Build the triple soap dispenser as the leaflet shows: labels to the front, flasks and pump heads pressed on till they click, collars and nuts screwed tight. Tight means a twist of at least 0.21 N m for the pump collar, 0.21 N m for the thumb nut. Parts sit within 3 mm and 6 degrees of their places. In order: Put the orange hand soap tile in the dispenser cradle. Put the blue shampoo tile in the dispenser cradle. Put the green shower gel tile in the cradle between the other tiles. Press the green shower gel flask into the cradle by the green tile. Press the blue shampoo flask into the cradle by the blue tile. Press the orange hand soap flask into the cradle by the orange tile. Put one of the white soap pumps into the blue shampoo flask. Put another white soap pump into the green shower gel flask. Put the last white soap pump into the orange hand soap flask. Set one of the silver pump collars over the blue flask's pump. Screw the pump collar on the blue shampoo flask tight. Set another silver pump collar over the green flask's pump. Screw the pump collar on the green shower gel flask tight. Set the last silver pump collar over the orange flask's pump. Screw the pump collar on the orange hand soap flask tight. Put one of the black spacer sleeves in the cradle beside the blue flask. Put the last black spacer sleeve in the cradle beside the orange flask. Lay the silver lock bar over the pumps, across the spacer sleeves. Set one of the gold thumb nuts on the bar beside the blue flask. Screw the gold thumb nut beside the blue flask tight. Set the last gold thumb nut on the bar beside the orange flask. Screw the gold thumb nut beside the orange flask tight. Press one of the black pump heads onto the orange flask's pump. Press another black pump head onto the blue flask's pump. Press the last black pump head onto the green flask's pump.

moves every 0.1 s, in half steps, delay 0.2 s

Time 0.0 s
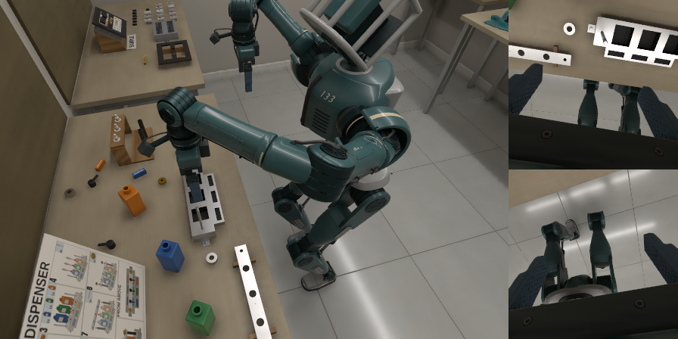C548 R490637470500600500479500598110e500594543 L461643368500600500479500598110e528600336

hold
R500494500 L500494500
R500480500e500482500 L500480500e500482500
R500464500e500464500 L500464500e500464500
R500452500e500454500 L500452500e500454500
R500450500e501454498 L500448500e499454502
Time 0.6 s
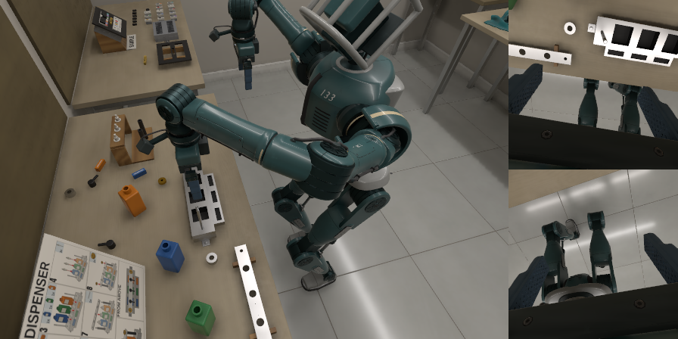C548 R490633470500600500479500598110e500590543 L461638368500600500479500598110e528596336

R500454500e500456500 L500454500e499456502
R500462500e500460500 L500462500e500458500
R500472500e499464502 L500472500e499464497
Le499480497
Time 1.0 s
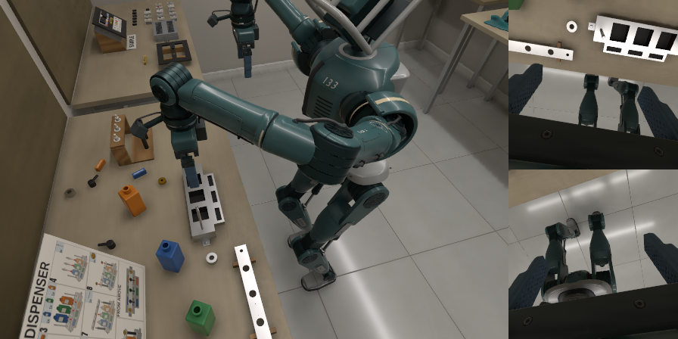C548 R490623471500600500479500598110e501581543 L461628368500600500479500598110e528587337

hold
hold
hold
hold
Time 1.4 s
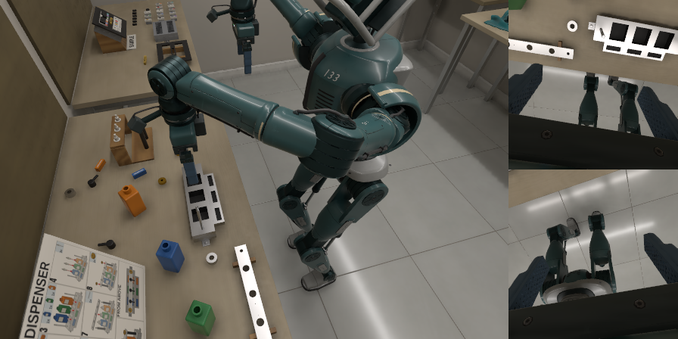C548 R490621471500600500479500598110e500578543 L461627368500600500479500598110e528584336

B500500501
B504499508
B510497520
B516494534
B521492547
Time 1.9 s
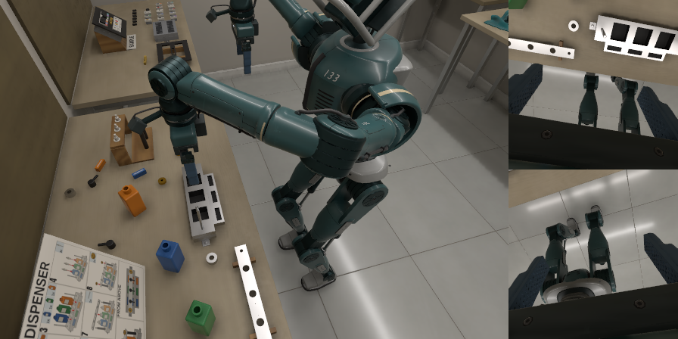C548 R488621469500600500477500597110e496578541 L462626366499600500477500597110e529584335

B527491558
B531491566
B534490571
B535490575
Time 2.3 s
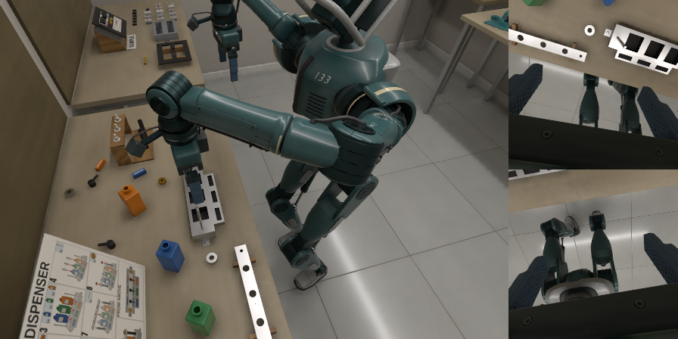C548 R474621455500600500461500592110e470578528 L465627349499600500461500592110e537584330

B535490575
B534490572
B532490568
B529491562
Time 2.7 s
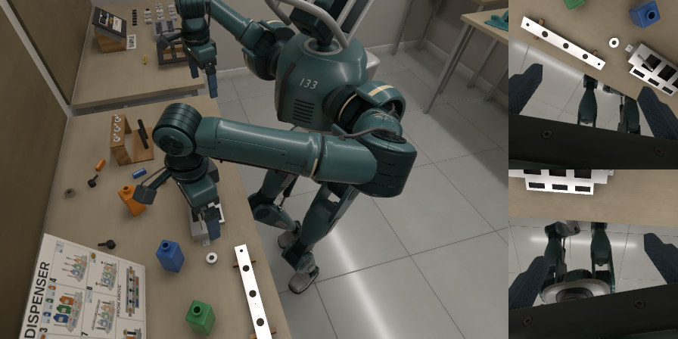C548 R459621433500600501442500581110e439578503 L474627328500600500442500581110e548584325

B524492552
B518494540
B512496528
B506498514
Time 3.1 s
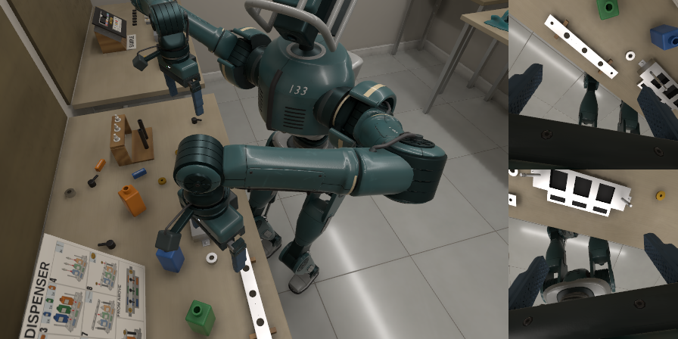C548 R451621415500600501429500571110e420578482 L483627314500600500429500571110e557584323

hold
hold
hold
hold
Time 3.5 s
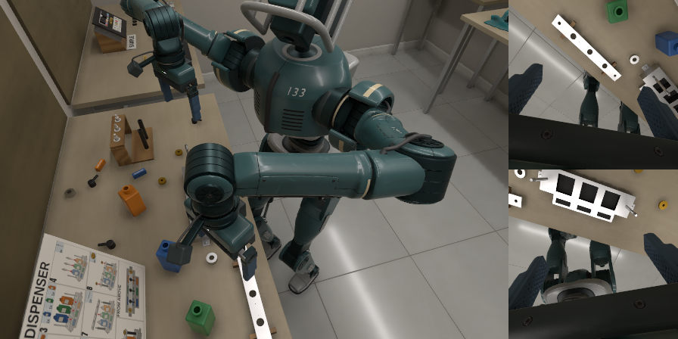C548 R450621412500600500428500569110e418578478 L485627312500600500428500569110e558584323

hold
hold
R497502501500502500462 L503502502
R485510506500516500500 L521508503
R469522510500534500500 L544518504
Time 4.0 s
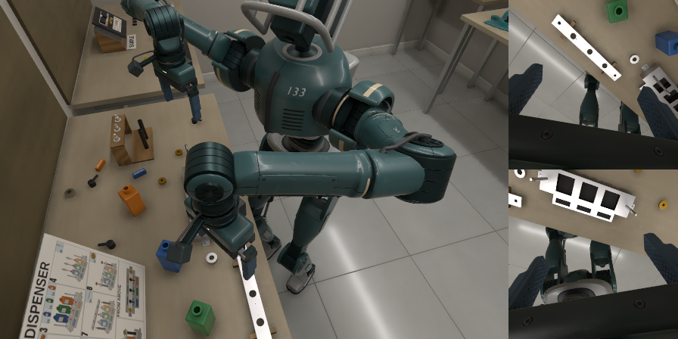C548 R450621412500600500428500569105e418578478 L485627312500600500428500569110e558584323

R448538519500558500500 L577530509
R429552524500576500500e490534550 L605542513
R415562528500590500500e493540558 L622550516
R411564532500598500500e495544554 L630552518
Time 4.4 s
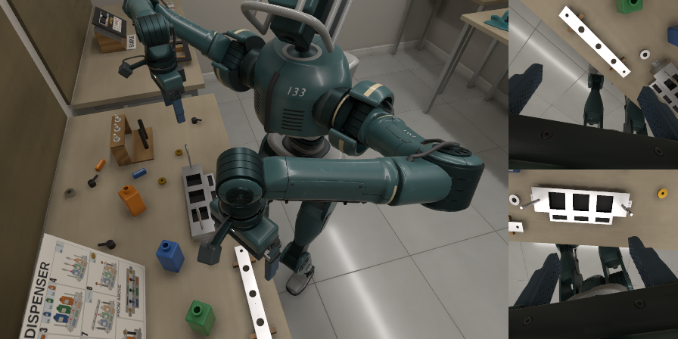C548 R440629416500600501461500592072e416584486 L500633314500600499428500569110e574588321

R409564531500598500500e495546550 L632552519
R407566530500600500500e496544544 L634554518
R409566531501600503500e499542538 L633554517
R409566531501598503500e500538532 L631554516
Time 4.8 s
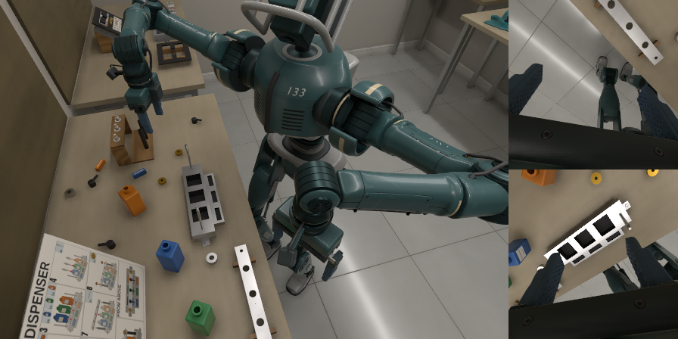C548 R420643422501600500532499595072e415594497 L528645318499600499428500569110e602602325

R409566531499598502500e501534526 L626552516
R409566531500598500500e498538520 L616546515
R409566531500600500500e497540514 L592536513
R407566530499598502500e496530507 L562524508
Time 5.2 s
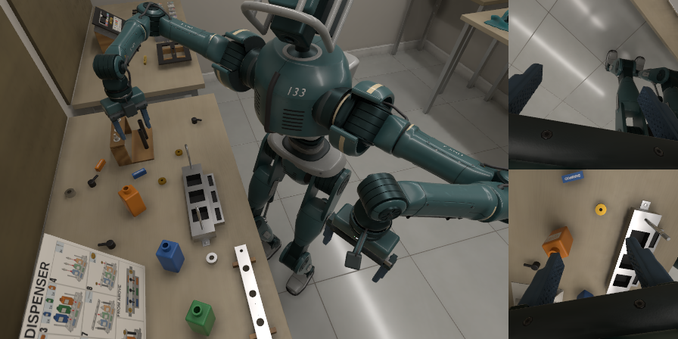C548 R401658429501600500588499548072e415602502 L554656322499600499428500569110e624624340

R407566530499598502500e494528499 L531512502
R407566530500598500500e492528493 L512504500
R408566529500600500500e489522482 L502502501501500498500
R408564529501600503500e489510475 L500500500
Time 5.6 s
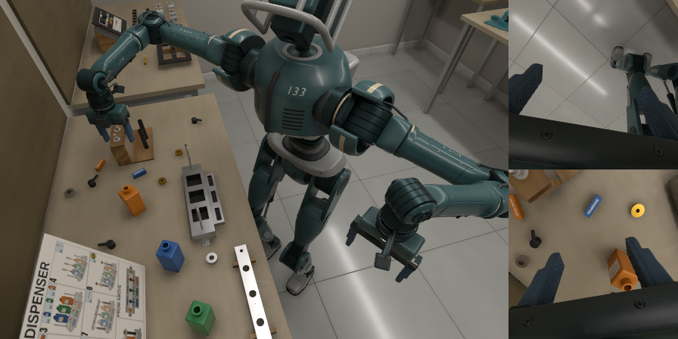C548 R382672436501600500597499477072e413609503 L563659323499600500428500569110e629631348

R414562527501598503500
R420558524499598502500
R426556521499598502500
R432554519499596502500
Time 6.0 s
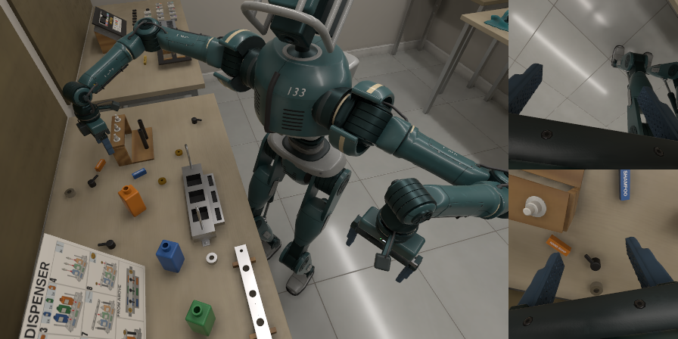C548 R363686443501600500556500417072e411611496 L563659323500600500428500569110e629631347

R437556517499582502500
R443558516499564502500
R455554511499542502500
R471544507499524502500
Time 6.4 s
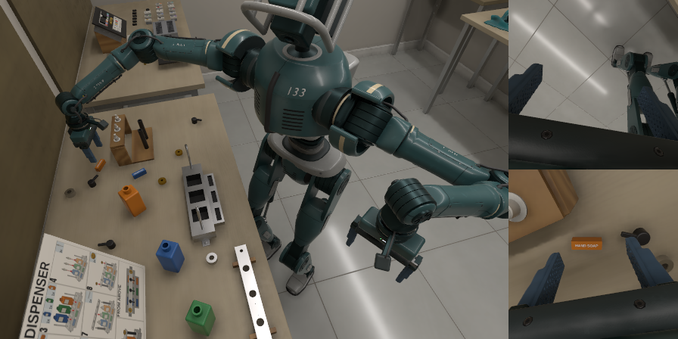C548 R350698447501600500498500400072e408618486 L563659323500600500428500569110e629631347

R487526502
hold
R501500498500500500500
hold
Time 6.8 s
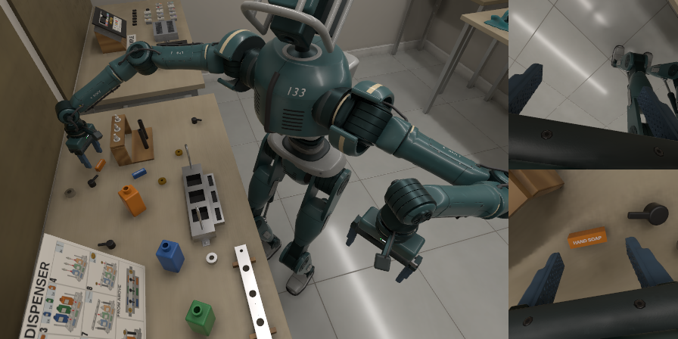C548 R346705448500600500487500401072e407622481 L563659323500600500428500569110e629631347

R500502500
R504520505500502500500
R507540508
R507546508
R503542504
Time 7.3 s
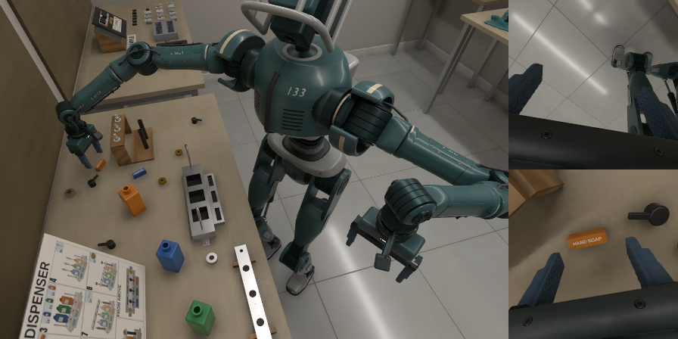C548 R346707449500600500486500401072e407624481 L563659323500600500428500569110e629631347

R502524501
R500508500
R499500502
R499500502500502500475
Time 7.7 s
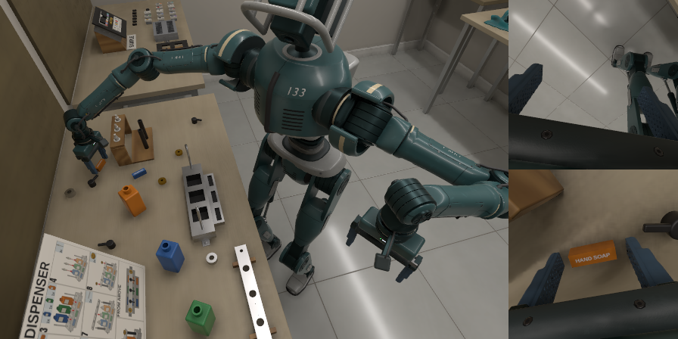C548 R347714450500600500486500401072e407627480 L563659323500600500428500569110e629631347

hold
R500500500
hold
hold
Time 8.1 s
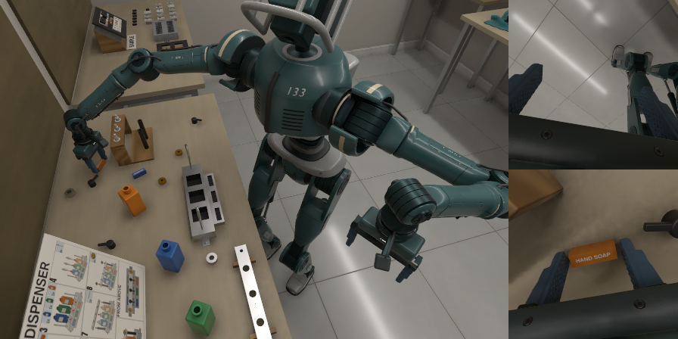C548 R347715450500600500485500401051e407627480 L563659323500600500428500569110e629631347

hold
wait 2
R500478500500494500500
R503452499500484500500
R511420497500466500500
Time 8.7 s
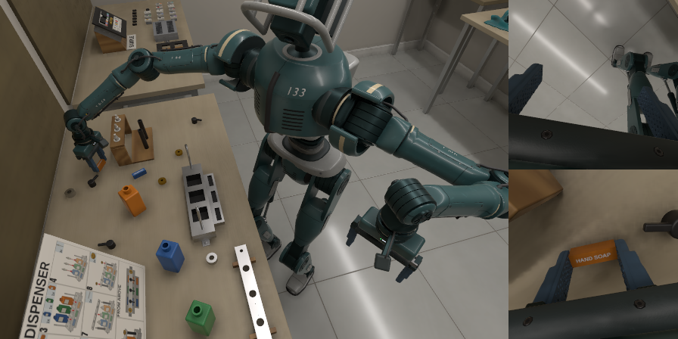C548 R347713450500600500486500401049e407626480 L563659323500600500428500569110e629631347

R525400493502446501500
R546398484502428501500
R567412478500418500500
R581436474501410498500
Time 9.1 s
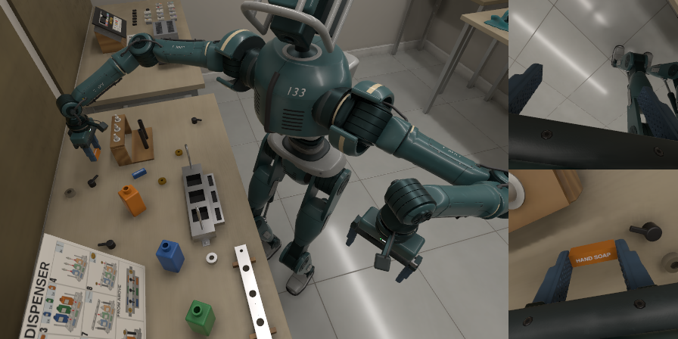C548 R352694448499600500524500403049e409616491 L563659323500600500428500569110e629631347

R589458472501404498500
R601478467501402498500
R613490463501404498500
R622496459501404498500
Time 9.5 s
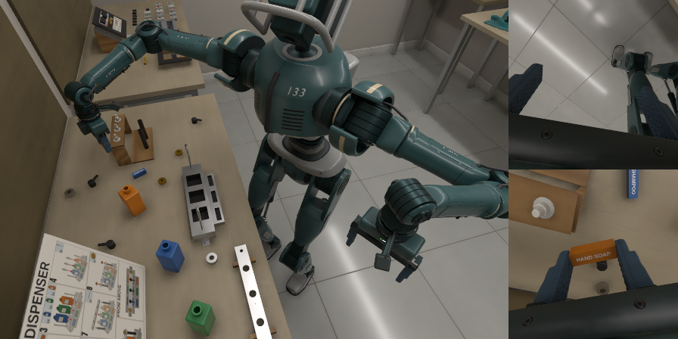C548 R371683442499600500581501441049e413613502 L563659323500600500428500569110e629631347

R625500458501402498500e503496506
R629502458501402498500e498490495
R629502458501404498500
R629502458501404498500
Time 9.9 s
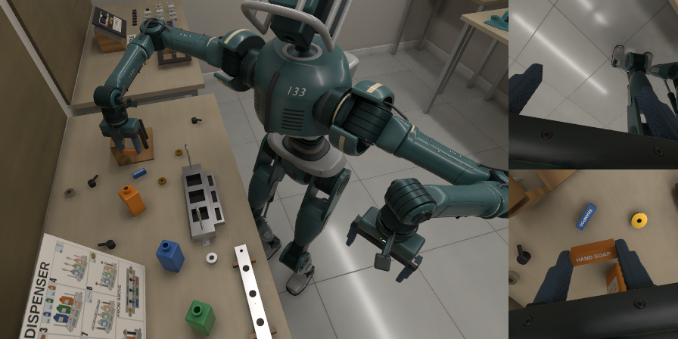C548 R397682433499600500599501510049e414613505 L563659323500600500428500569110e629631347

R628502455499402497500
R626502452499402497500e479480435
R623504450501402498500
R613502442501402498500
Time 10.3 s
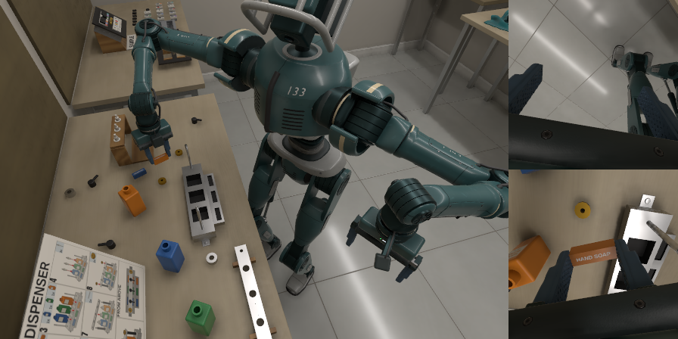C548 R424682424499600499568501574049e410610495 L563659323500600500428500569110e629631347

R608502435501402498500
R601506440501404498500e494484373
R597508449501406498500e503488380
R596512472501418498500e510496397
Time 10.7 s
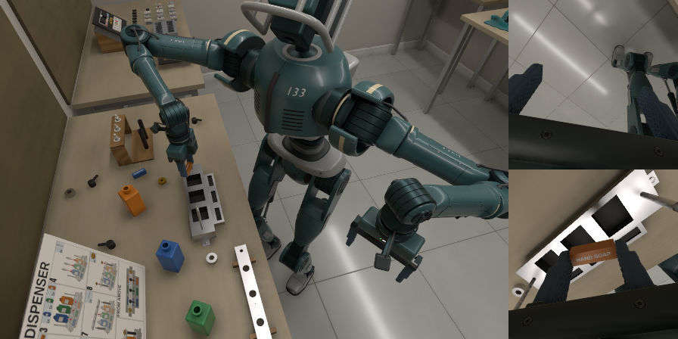C548 R447683412499600500501500600049e407606470 L563659323500600500428500569110e629631347

R594518491499434497500
R574524507498456499500
R548526516500474500500
R524518514
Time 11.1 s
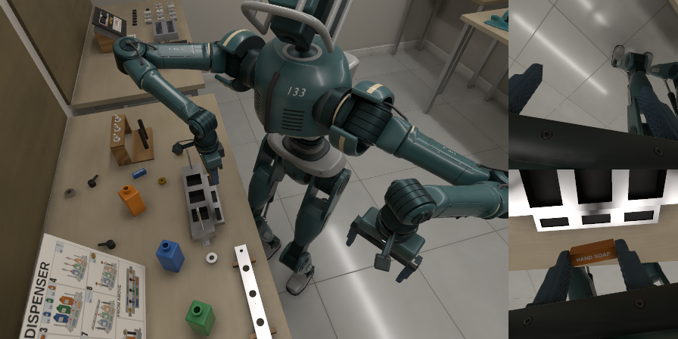C548 R466687408500600500453500588049e410607451 L563659323500600500428500569110e629631347

hold
R500502500499500497500
hold
R500500500500500500500
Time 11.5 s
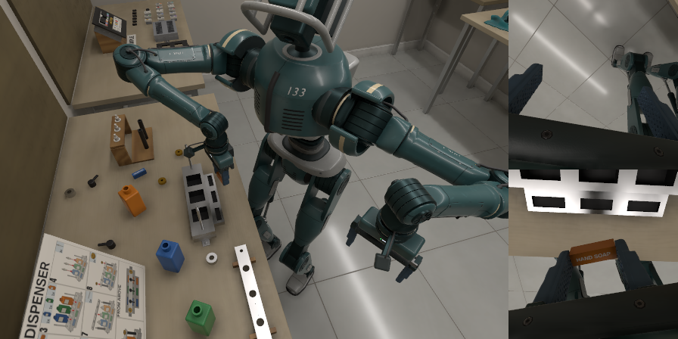C548 R469689410500600500448500586049e410609449 L563659323500600500428500569110e629631347

hold
hold
B500500499
B502499490
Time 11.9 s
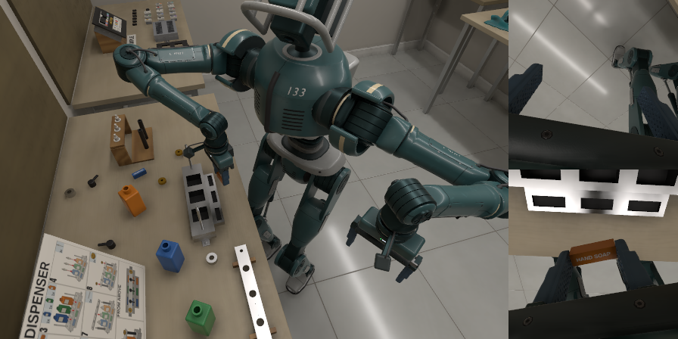C548 R469689410500600500448500586049e410609449 L563659323500600500428500569110e629631347

B505498473
B508496455
B511494444
B512494440
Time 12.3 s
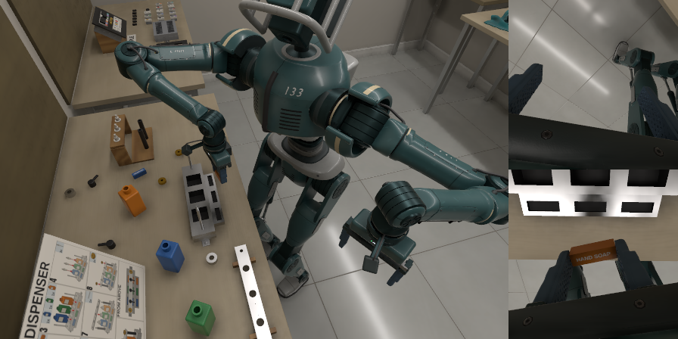C548 R466689414500600500455500589049e409609457 L552659321500600500433500574110e620631340

B511495443
B509496452
B506497467
hold
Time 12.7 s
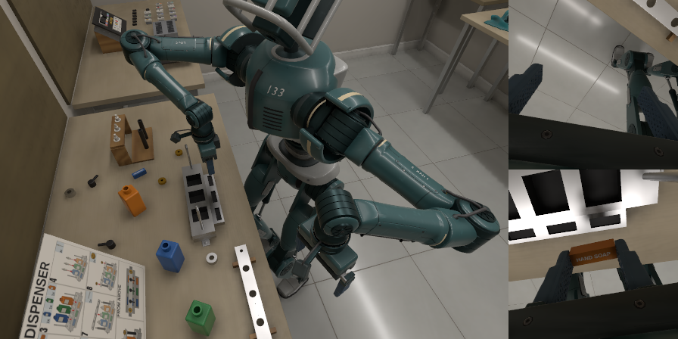C548 R457689424500600500470500595049e409609476 L527659318500600500446500584110e596631325

hold
hold
hold
hold
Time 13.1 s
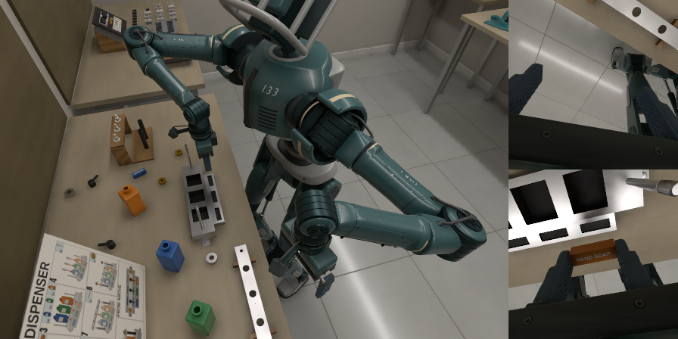C548 R456689426500600500472500596049e409609479 L524659318500600500448500586110e593631324

R497516501
R496536503
R496558503
R499572502
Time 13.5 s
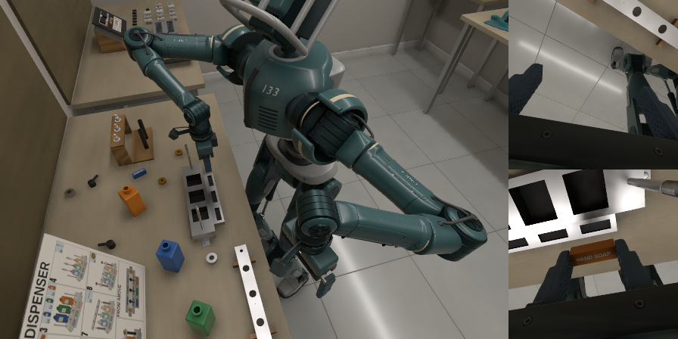C548 R456693426500600500472500596049e409611478 L523659318500600500448500586110e593631324

R499566502
R500546500
R500522500
R500506500
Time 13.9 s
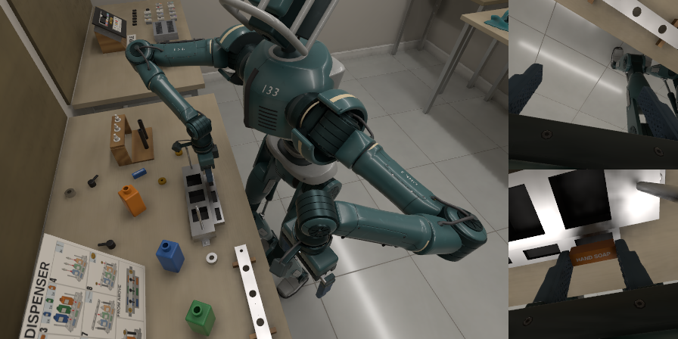C548 R455706426500600500473500596049e409620476 L523659318500600500448500586110e593631324

hold
R500500500
R500502500500502500500
R501510503
R503518504501502498500
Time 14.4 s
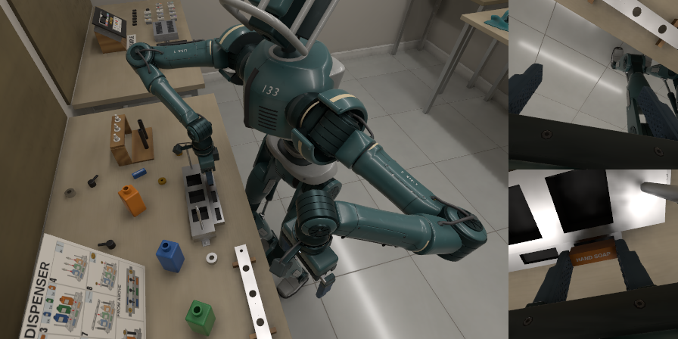C548 R455707426500600500473500596049e409621476 L523659318500600500448500586110e593631324

R501522503
R500520500
R500512500
hold
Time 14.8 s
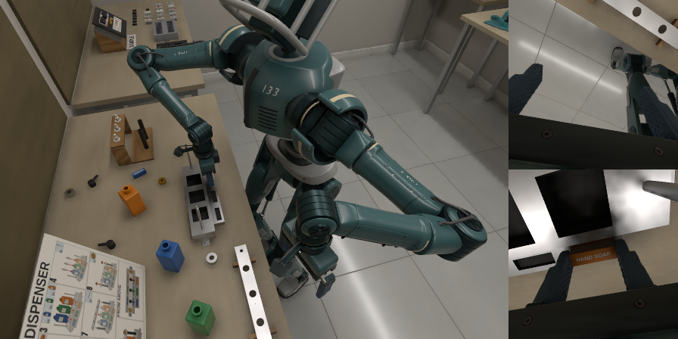C548 R456711427501600500474500597049e409624476 L523659318500600500448500586110e593631324

hold
R500502500501500498509
hold
hold
hold
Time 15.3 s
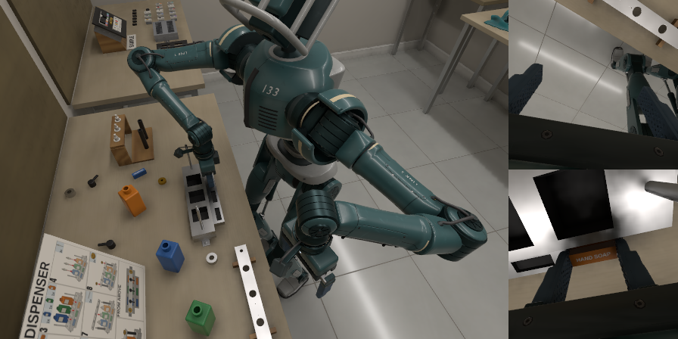C548 R455711427502600501474500597058e409624476 L523659318500600500448500586110e593631324

hold
R500500500
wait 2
R500482500500506500500e499486502
R498460499500516500500e499472506
R493436496500540500500e496464519
R486422492500568500514e499460530 Le502494501
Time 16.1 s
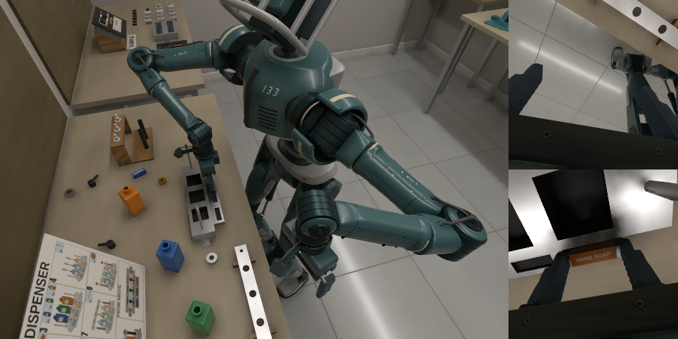C548 R456709427502600501477500597058e409621476 L523659318500600500448500586110e593631324

R468422487500586500500
R453432482500592500500
R451450493500592500500
R457466508501594498500e504486546
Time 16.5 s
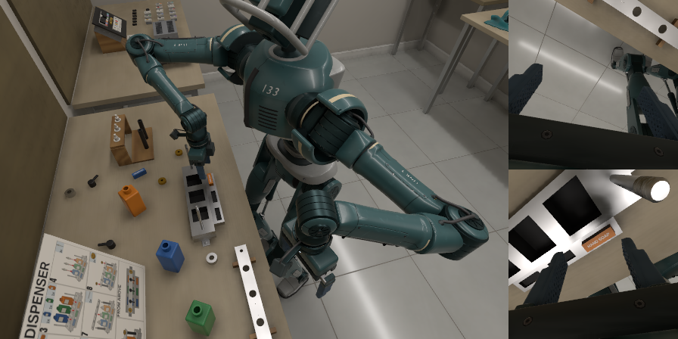C548 R451693425502600500528500596072e409613483 L523659318500600500448500586110e593630324

R463482516501594498500e504490546
R466490520500594500500e506496542
R466498520500594500500e506502542
R462502518500594500500e506502538
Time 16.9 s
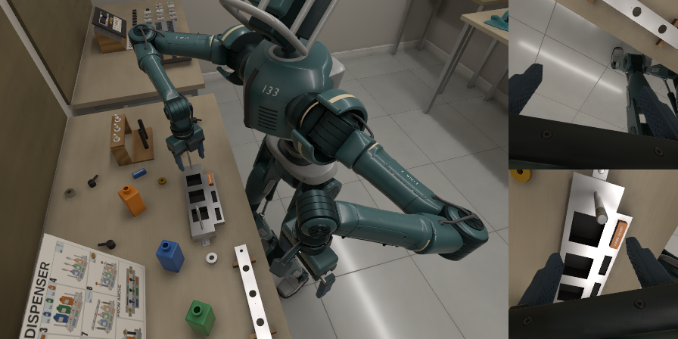C548 R442687426502600499583499555072e410611493 L523659318500600500448500586110e593630324

R454508516501594498500
R449512513501594498500
R443518511500594500500
R440522510500594500500
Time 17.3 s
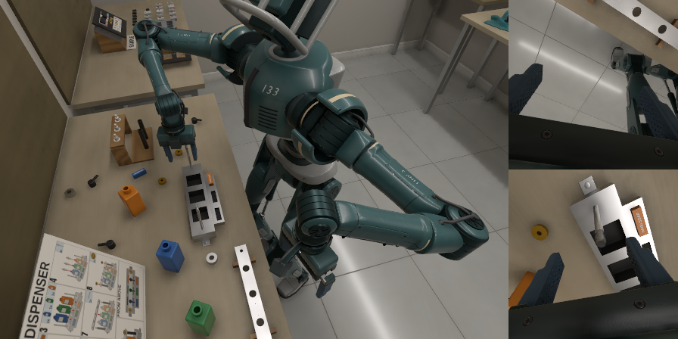C548 R433687430501600498599498488072e411613501 L523659318500600500448500586110e593630324

R439524511501594498500e505510516
R436524512501594498500e504510509
R435524509500594500500e502508508
R435524509500594500500 Le498506499
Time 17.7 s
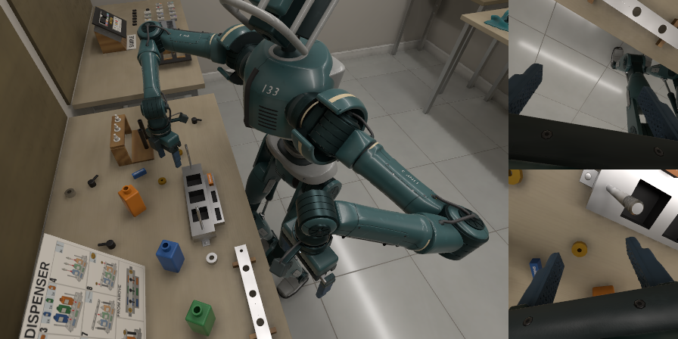C548 R420692432501600498568498427072e412616505 L523659318500600500448500586110e593630324

R437524510500592500500
R437526510501594498500
R437524510501594498500
R436526512501594498500e498508492
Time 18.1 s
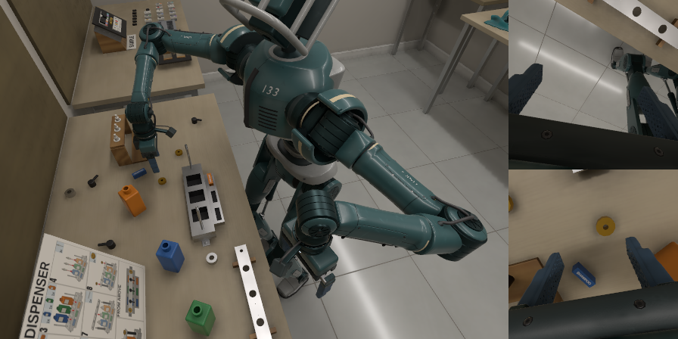C548 R406698435500600498505499400072e412619506 L523659318500600500448500586110e593631324

R440524510500588500500
R445520508500580500500
R458516506500562500500
R472510505500542500500
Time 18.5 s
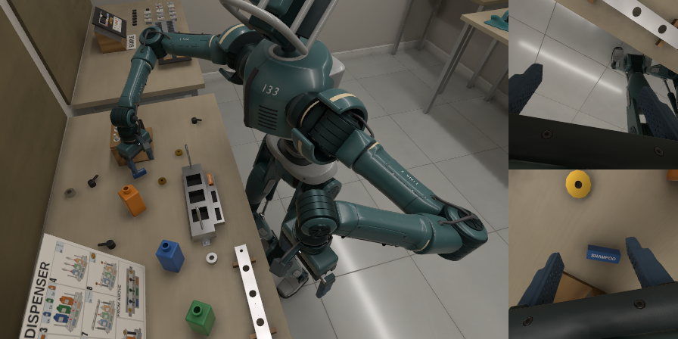C548 R393703437500600499441499419072e412622504 L523659318500600500448500586110e593631324

R486506504500520500500
R495500502500506500500
hold
hold
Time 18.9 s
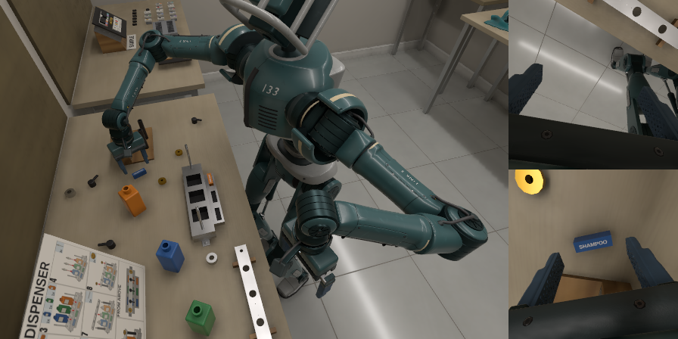C548 R387705438500600499422500438072e412623503 L523659318500600500448500586110e593631324

hold
hold
R502520501
R501540503502500501500
R500548504
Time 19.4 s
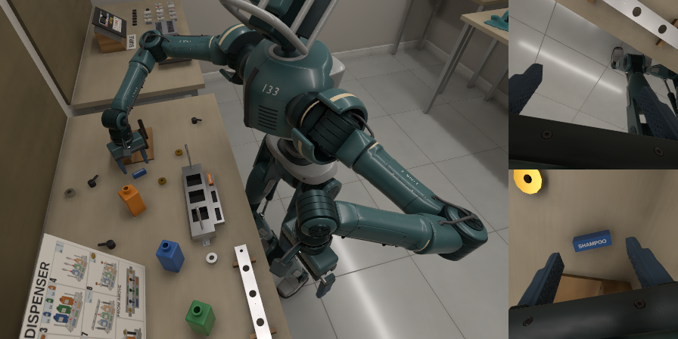C548 R387706438500600499422500438072e411623503 L523659318500600500448500586110e593631324

R499538502
R501524503
hold
hold
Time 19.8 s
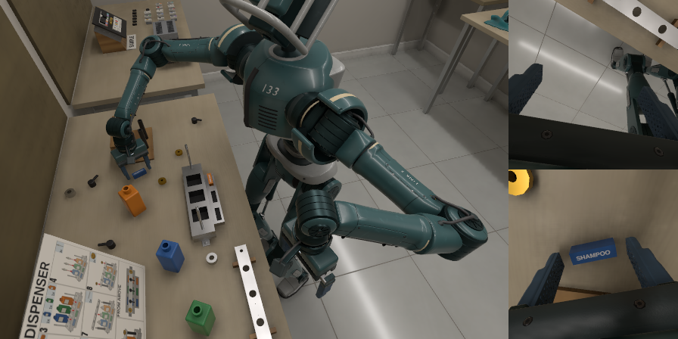C548 R387714438500600500422500438072e411627501 L523659318500600500448500586110e593631324

R500500500500500500475
hold
hold
hold
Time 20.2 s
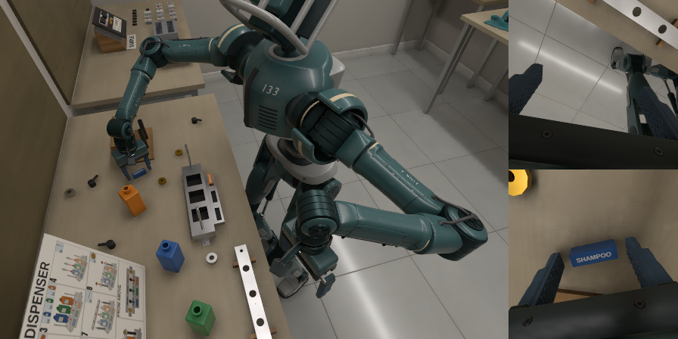C548 R387714439500600500422500438062e411627501 L523659318500600500448500586110e593631324

hold
hold
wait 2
R504480497500492500500
R511460492500482500500
